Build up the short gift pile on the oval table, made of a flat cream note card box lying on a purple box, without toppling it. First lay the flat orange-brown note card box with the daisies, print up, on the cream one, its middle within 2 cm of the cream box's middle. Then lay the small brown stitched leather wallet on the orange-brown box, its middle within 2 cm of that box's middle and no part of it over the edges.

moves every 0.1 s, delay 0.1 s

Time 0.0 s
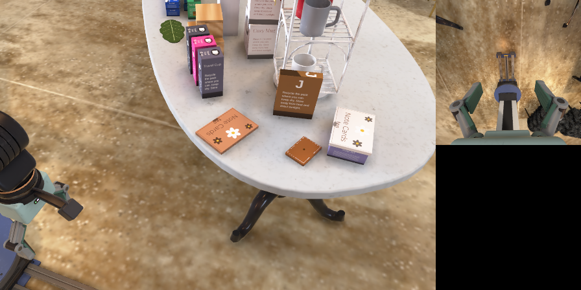C548 R424645329500600500466500406096e402594338

hold
B502500502
B509500506
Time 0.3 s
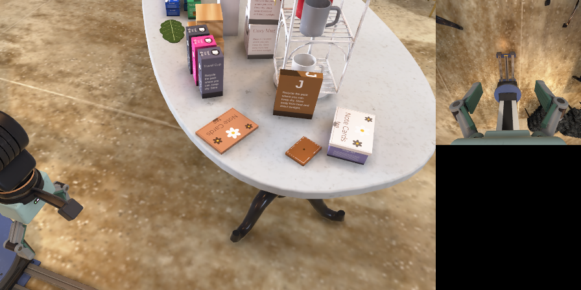C548 R424645329500600500466500406096e402594338

B518500513
B528500519
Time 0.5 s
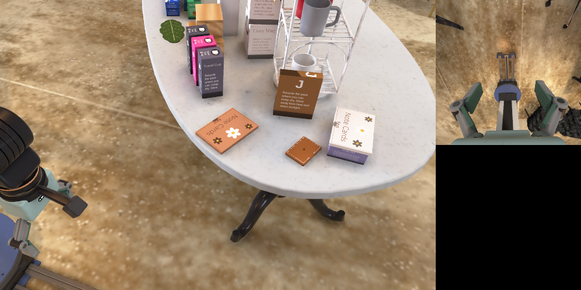C548 R429645331500600500468500405096e406594340

B537499525
B544498531
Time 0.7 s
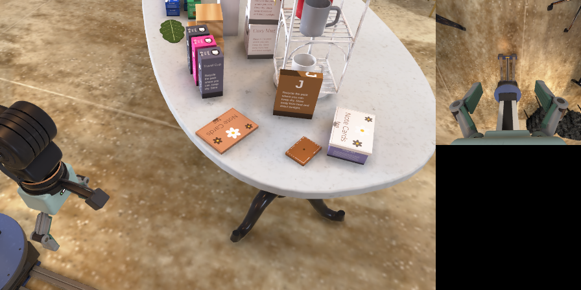C548 R438645335500600500471500404096e415594343

B551498536
B557496540
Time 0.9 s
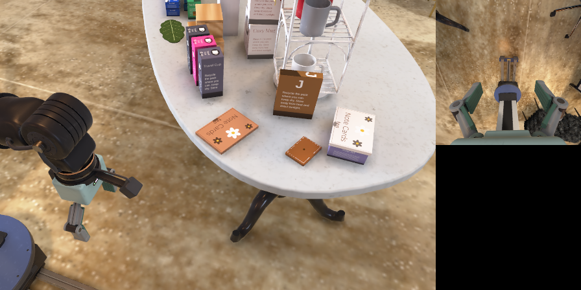C548 R451645340500600500476500403096e428594348

B561493544
B564491547
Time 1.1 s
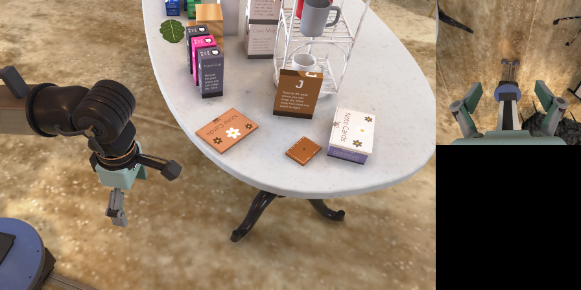C548 R463645346500600500481500402096e436594350

B566489549
B567486549
